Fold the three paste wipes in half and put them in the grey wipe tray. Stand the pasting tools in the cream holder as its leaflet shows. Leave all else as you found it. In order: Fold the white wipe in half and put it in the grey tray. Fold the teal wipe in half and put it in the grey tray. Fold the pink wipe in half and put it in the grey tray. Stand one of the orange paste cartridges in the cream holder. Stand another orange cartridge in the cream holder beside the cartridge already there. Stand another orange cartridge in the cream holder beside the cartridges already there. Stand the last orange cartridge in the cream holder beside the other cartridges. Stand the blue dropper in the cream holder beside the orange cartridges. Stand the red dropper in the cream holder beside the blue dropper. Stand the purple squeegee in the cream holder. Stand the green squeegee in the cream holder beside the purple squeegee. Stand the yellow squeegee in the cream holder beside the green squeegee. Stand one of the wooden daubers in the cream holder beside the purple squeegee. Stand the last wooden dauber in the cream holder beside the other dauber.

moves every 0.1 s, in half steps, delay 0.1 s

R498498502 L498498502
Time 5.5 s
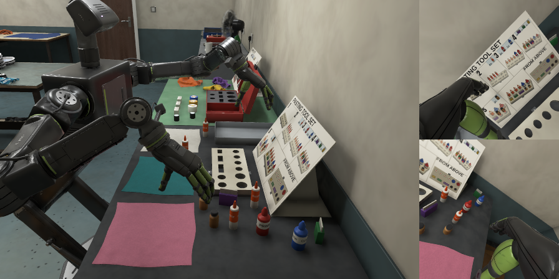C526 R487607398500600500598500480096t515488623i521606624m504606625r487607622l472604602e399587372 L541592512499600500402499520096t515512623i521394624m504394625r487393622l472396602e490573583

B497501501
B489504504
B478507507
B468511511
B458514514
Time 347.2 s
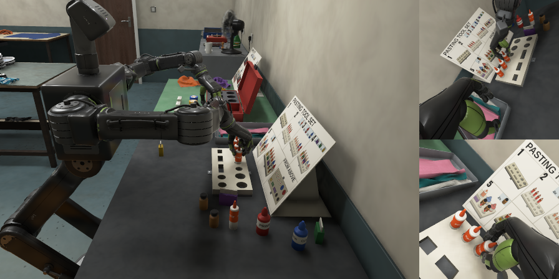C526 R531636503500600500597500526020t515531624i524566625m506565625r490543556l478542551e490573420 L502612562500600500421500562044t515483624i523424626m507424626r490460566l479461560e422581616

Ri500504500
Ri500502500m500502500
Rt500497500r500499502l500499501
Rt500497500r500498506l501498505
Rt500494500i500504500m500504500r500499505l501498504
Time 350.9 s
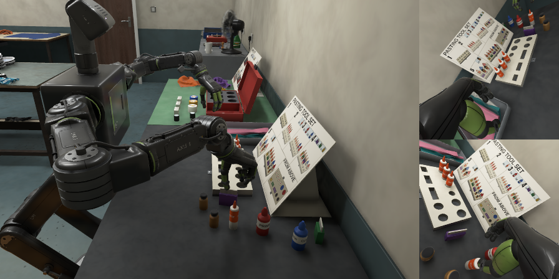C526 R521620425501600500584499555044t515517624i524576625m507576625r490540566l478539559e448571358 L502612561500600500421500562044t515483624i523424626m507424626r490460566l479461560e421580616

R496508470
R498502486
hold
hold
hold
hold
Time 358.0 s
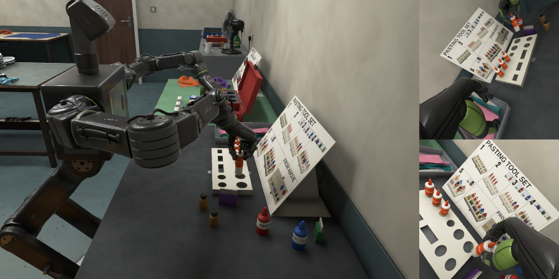C526 R527616463499600500594501533018t515532624i524565625m506564625r490542556l478542551e475564382 L502612562500600500421500562044t515483624i523424626m507424626r490460566l479461560e421580616

R507520584
R509526580
R507530568
R505532554500500498500
R502532538
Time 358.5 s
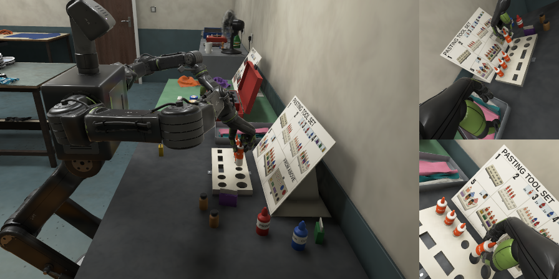C526 R530622485499600500595501533018t515532624i524565625m506564625r490542556l478542551e485566401 L502612562500600500421500562044t515483624i523424626m507424626r490460566l479461560e421580616

R502528524
R500518512
R498504502
hold
hold
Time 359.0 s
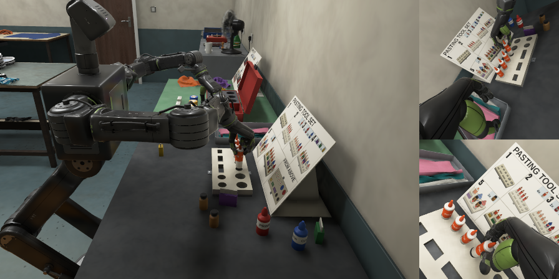C526 R530628492500600500595500533018t515532624i524565625m506564625r490542556l478542551e488569408 L502612562500600500421500562044t515483624i523424626m507424626r490460566l479461560e421580616

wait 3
R498498496
Ri499493498m501494498r500501499
hold
hold
R500498498
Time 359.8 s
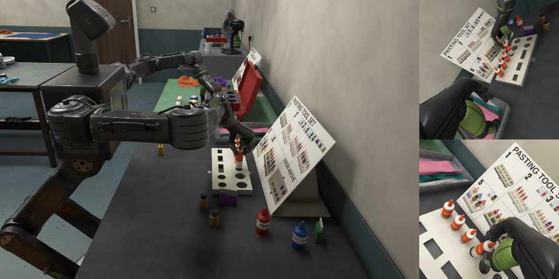C526 R530628491500600500595500533018t515532624i524565625m507564625r490543556l478542551e488569407 L502612562500600500421500562044t515483624i523424626m507424626r490460566l479461560e421580616

R502500500
R500504500
R498506498
R498504498
R498504498e500494502
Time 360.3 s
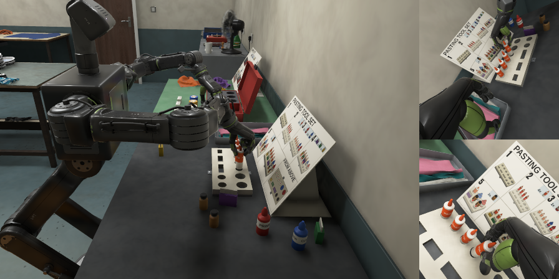C526 R531629491500600500595500533018t515532624i524565625m507564625r490543556l478542551e488570408 L502612562500600500421500562044t515483624i523424626m507424626r490460566l479461560e421580616

R498502498e500494502
R498500498
R498502498
R498502498
R498504498
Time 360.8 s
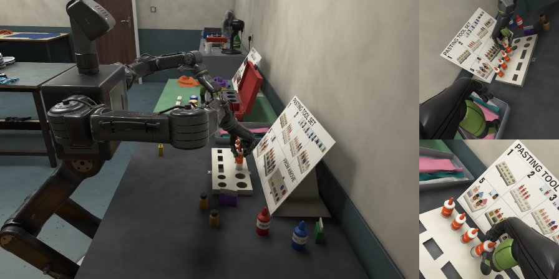C526 R531631491500600500594500533018t515532624i524565625m507564625r490543556l478542551e488570408 L502612562500600500421500562044t515483624i523424626m507424626r490460566l479461560e421580616

R498506498
R498506498
R498506498
R500506498
R500506498
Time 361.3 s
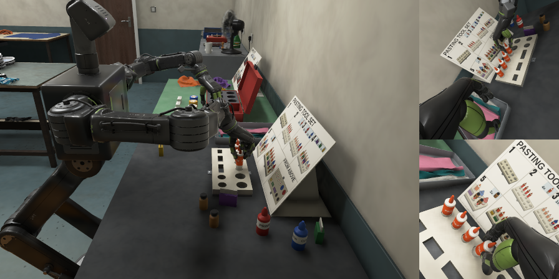C526 R531633491500600500594500533018t515532624i524565625m507564625r490543556l478542551e488571408 L502612562500600500421500562044t515483624i523424626m507424626r490460566l479461560e421580616

R498506498
R498506498
R498506498
R498504498
hold
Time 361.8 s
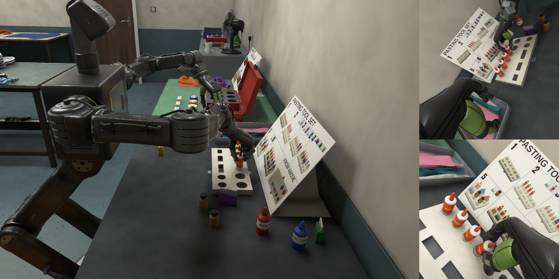C526 R531635491500600500594500533018t515532624i524565625m507564625r490543556l478542551e488573408 L502612562500600500421500562044t515483624i523424626m507424626r490460566l479461560e421580616

hold
Rt501507498i499497499m500497499
Rt500501500i500499500m500499500
Rt500498500i500502500m500502500
Rt500496500i500504500m500504500
Rt500496500i500505500m500505500
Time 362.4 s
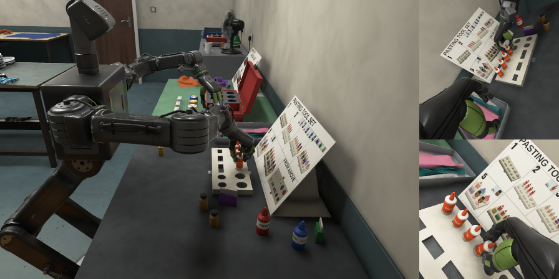C526 R531636491500600500594500533023t515529624i524567625m507566625r490543556l478542551e488573408 L502612562500600500421500562044t515483624i523424626m507424626r490460566l479461560e421580616

Ri500502500m500503500
Rt500497500m500501500r500498504l500499502
Rr500499504l500498505
Rt500494500i500504500m500504500r500498507l500499504
hold
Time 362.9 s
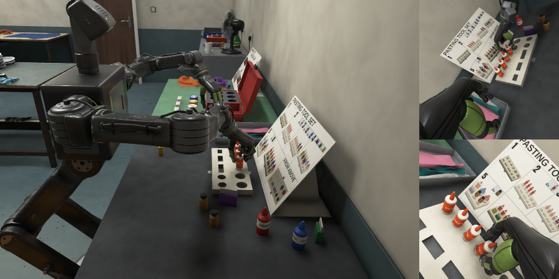C526 R531636491500600500594500533031t515524624i524570625m507570625r490541560l478540555e488573408 L502612562500600500421500562044t515483624i523424626m507424626r490460566l479461560e421580616

Rr500500504l501500502
Rr500500502
Rr500500502l500500502
Rl500500502
Rr500500501
Rr500500501
Rl500499501
R498486498t500499500i500501500
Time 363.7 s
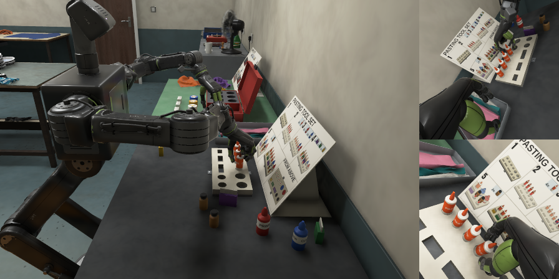C526 R531636491500600500594500533038t515520624i524573625m507573625r490540566l478540559e488573408 L502612562500600500421500562044t515483624i523424626m507424626r490460566l479461560e421580616

R498466498
R498442494t500496500i500504500m500504500
R500424482500502500500i500503500l501500500
R504428466500504500500t500496500i500504500m500505500e488458476
R505454448500508500500
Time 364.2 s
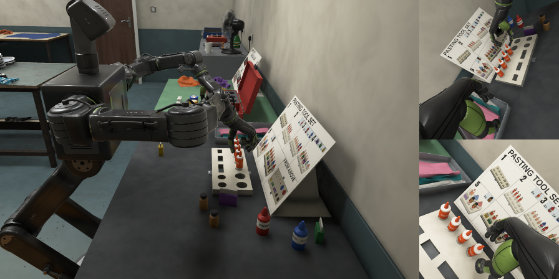C526 R531623489500600500595500532045t515517624i524577625m507577625r490540566l479539560e487568406 L502612562500600500421500562044t515483624i523424626m507424626r490460566l479461560e421580616

R509474432500510500500t500497500i500503500m500503500
R513484418500510500500
R517486406500512500500t500498500i500502500
R517490398500512500500e465496436
R519492396500514500500t500498500i500501500m499501500
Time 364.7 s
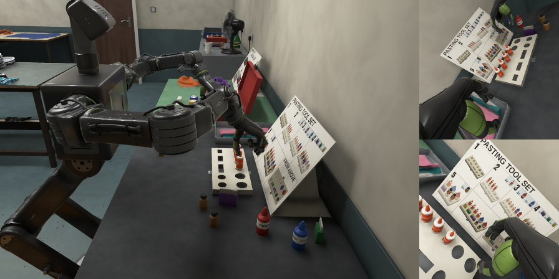C526 R536617465500600500598500521052t515514624i524580625m507580625r490540566l479539560e479564388 L502612562500600500421500562044t515483624i523424626m507424626r490460566l479461560e421580616

R521494398500514500500
R523496400500514500500m500501500
R525498406500512500500
R529498410500512500500e472502466
R533500410500514500500e476502472
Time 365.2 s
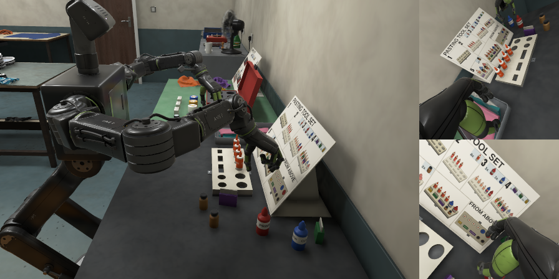C526 R542616441500600500599500510054t515512624i524581625m506581625r490540566l479539560e471566377 L502612562500600500421500562044t515483624i523424626m507424626r490460566l479461560e421580616

R535500410500514500500e480504478
R537502412500512500500e484508482
R541502414500512500500e492508490
R543502418500514500500e494506494
R541510426500514498500
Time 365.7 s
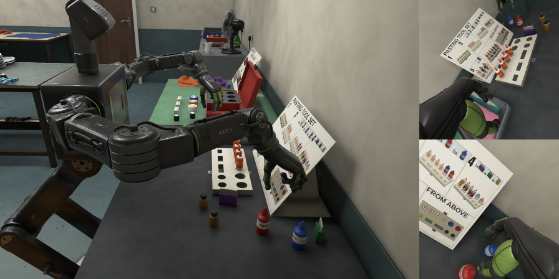C526 R553617418499600500600501498054t515512624i524581625m507581625r490540566l479539560e466567371 L502612561500600500421500562044t515483624i523424626m507424626r490460566l479461560e421580616

R541516436500512498500
R535522448500510498500
R528522460500508500500
R518516474498506500500
R508506490
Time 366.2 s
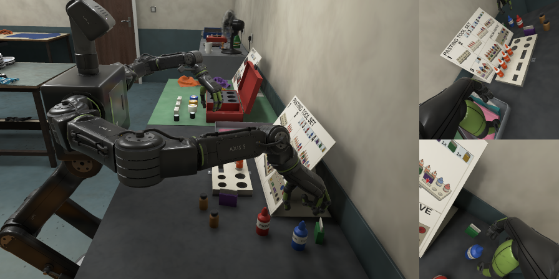C526 R563623403499600500599501488054t515512624i524581625m507581625r490540566l479539560e468570373 L502612561500600500421500562044t515483624i523424626m507424626r490460566l479461560e421580616

hold
hold
hold
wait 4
R498508500t500501500m500499500
R500520498t500502500i500499500
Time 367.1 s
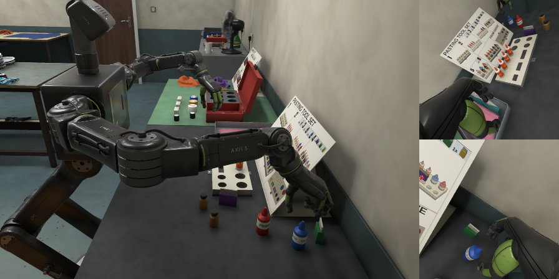C526 R563623403500600500599500488054t515512624i524581625m507581625r490540566l479539560e468571373 L502612561500600500421500562044t515483624i523424626m507424626r490460566l479461560e421580616

R500532496t500501500
R500538496502502498500
R500542498
R498544498e504510504
R498542498e506512504
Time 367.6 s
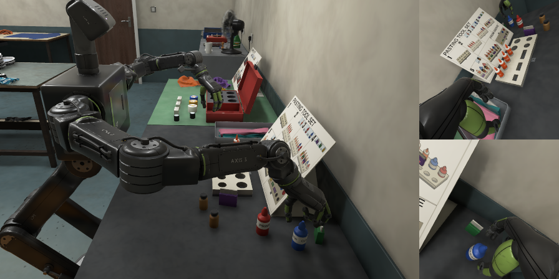C526 R564633402500600501599500487053t515513624i524580625m507581625r490540566l479539560e469575373 L502612561500600500421500562044t515483624i523424626m507424626r490460566l479461560e421580616

R498538498
R498534500
R498522500
R498510500
hold
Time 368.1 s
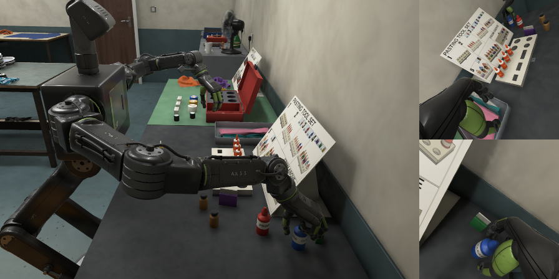C526 R564642402500600501599500487053t515513624i524580625m507581625r490540566l479539560e470578374 L502612561500600500421500562044t515483624i523424626m507424626r490460566l479461560e421580616

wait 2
R496498500t500503500i500499500m500499500
R496498502t501508500i499496500m500496500r500500498l500500499
Rt500501500i500499500m500499500r499500500l500501500
Rt500507499i500496499m500496499r500500499l500500499
Rt500501500i500498500m500497500r500500501l500500501
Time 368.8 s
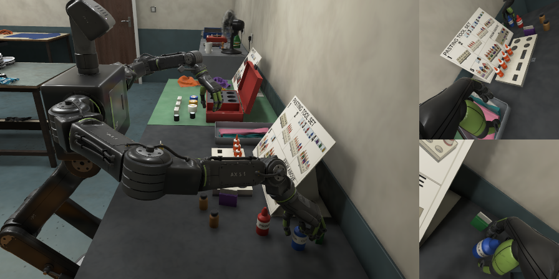C526 R564642402500600501599500487046t515517624i524578625m506578625r490540565l479539559e469578374 L502612561500600500421500562044t515483624i523424626m507424626r490460566l479461560e421580616

Rt500506500i500497500m500497500r501500500l500499500
Rt500498500i500501500m500501500r500500501l500500501
Rt500499500i500501500m500500501
Rt500503500i500498500m500497500r499500500l501500500
Rt500501500
Rt500506499i500497500r500500499l500500499
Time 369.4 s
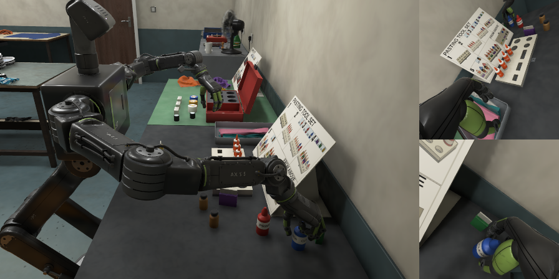C526 R564642402500600501599500487038t515522624i524575625m506574625r490540566l479539560e469578374 L502612561500600500421500562044t515483624i523424626m507424626r490460566l479461560e421580616

Rt500501500i500496500m500497500r501500500l499500500
Rt500503500i500499500m500498500l500501500
Rt501509499i500496500m500495499r500500498l501501498
Rt501515497i499494499m500493498r499500497
Rt501512497l501500497
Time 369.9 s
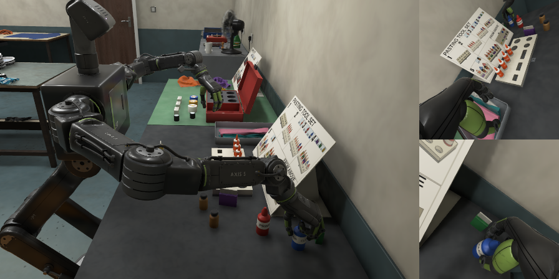C526 R564642402500600501599500487031t515526624i524571625m506571625r490540565l479540558e469578374 L502612561500600500421500562044t515483624i523424626m507424626r490460566l479461560e421580616

Rt501513497i499492499m499491498r500500497
Ri499492498r500500497l500500498
Rl500500498
Rr500500497l500500498
hold
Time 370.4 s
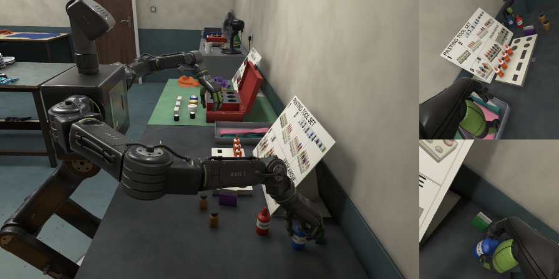C526 R564642402500600501599500487029t515526624i523570625m506570625r490540560l479540554e469578374 L502612561500600500421500562044t515483624i523424626m507424626r490460566l479461560e421580616

Rt500513497r500501497l500501498
hold
hold
Ri500494499r500501499l500501498
hold
hold
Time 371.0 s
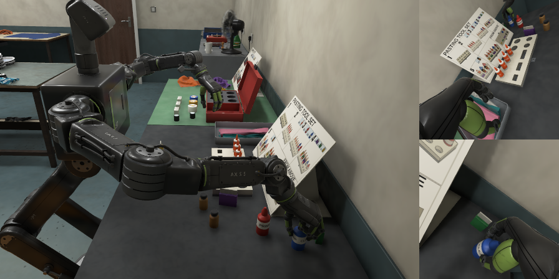C526 R564642402500600501599500487030t515526624i524570625m506570625r490541557l478542551e469578374 L502612562500600500421500562044t515483624i523424626m507424626r490460566l479461560e421580616

R498474500r500501499
R496448500
R496424500t501515496r499501499
R492418500498498500500i499493498e492464494
R482414510500496500500t501516495m501492497e490460492
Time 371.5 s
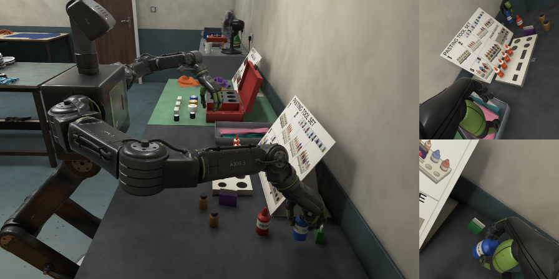C526 R563631402501600501599499487029t515526624i524570625m506570625r490542556l478542551e468575373 L502612561500600500421500562044t515483624i523424626m507424626r490460566l479461560e421580616

R470418522500492500500t501516496r500501500
R454434538500488500500
R445452555500484500500
R445476567500484502500
R453494576500484502500
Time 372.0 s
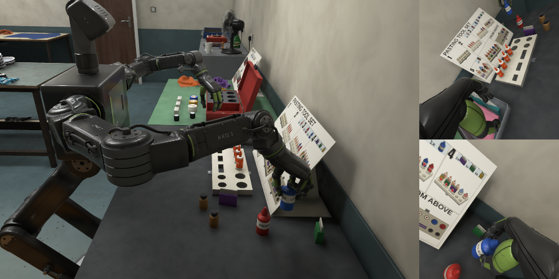C526 R552614414501600500600499498029t515526624i524570625m507570625r490543556l478542551e463567369 L502612561500600500421500562044t515483624i523424626m507424626r490460566l479461560e421580616

R457504584500484502500e510494510
R459506590500484500500e516492516
R461506592500484500500e522494522
R463508590500486500500e526494528
R467510590500488502500
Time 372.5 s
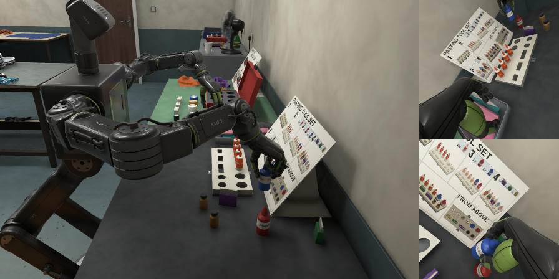C526 R541616438501600500599499513029t515526624i524570625m507570625r490543556l478542551e468565374 L502612562500600500421500562044t515483624i523424626m507424626r490460566l479461560e421580616

R469514588502488502500
R471520590502486500500
R475524588500488500500
R477528586500490500500e539506554
R479532582500492500500e537508556
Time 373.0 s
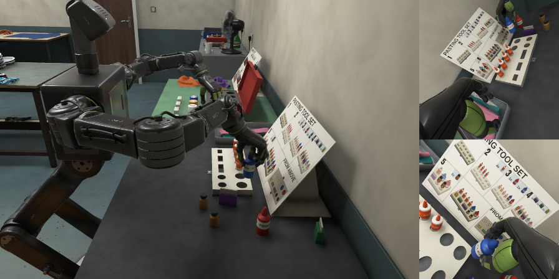C526 R534622463500600500597500524029t515526624i524570625m507570625r490543556l478542551e478567386 L502612562500600500421500562044t515483624i523424626m507424626r490460566l479461560e421580616

R483536570e533514554
R487538558e526518546
R490534544
R494530530
R496516514
